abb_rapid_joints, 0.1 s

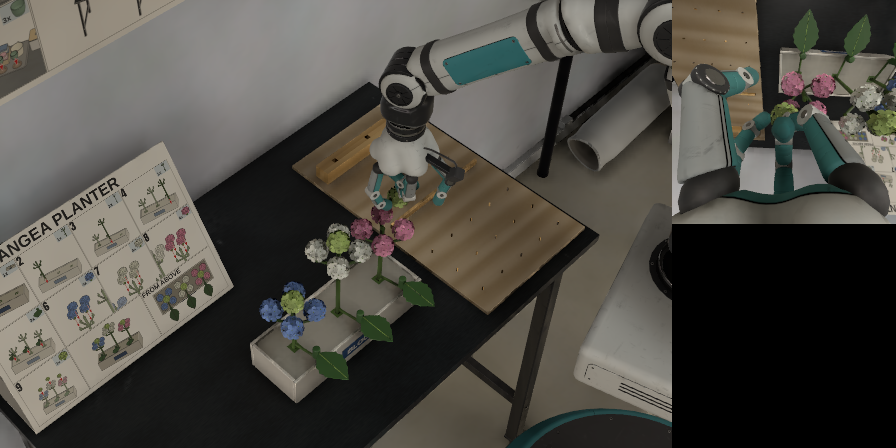R joints -7 14 114 0 52 -17, 524 56 253, -1 -1 -100, 92 40 -1, 55, tips 0 -57 147, -10 4 126, 16 22 147, 12 -17 100, -24 -8 147. Torso joints 672. Base. Camera 37 1121 1545, 32 -56 -76, -87 -49 0
MoveAbsJ [-6.9,14.2,113.6,-0.4,52.5,-16.6], vmax, fine, tool0;
g_MoveTo 54.6;
Set_thumb [0.0,-57.1,146.7];
Set_index [-10.3,3.9,126.2];
Set_middle [16.4,22.3,147.0];
Set_ring [12.3,-17.3,100.1];
Set_little [-24.2,-8.1,147.5];
Set_torso [672.4];
Set_base [0.0,0.0,0.0];

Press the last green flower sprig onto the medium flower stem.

MoveAbsJ [-10.0,14.8,110.8,0.1,54.7,-13.8], vmax, fine, tool0;
g_MoveTo 39.8;
Set_thumb [0.0,-57.3,146.7];
Set_index [-11.7,4.1,124.7];
Set_middle [11.9,18.3,145.0];
Set_ring [12.5,-17.0,103.3];
Set_little [-18.9,-4.6,145.3];
Set_base [0.0,-0.1,0.0];
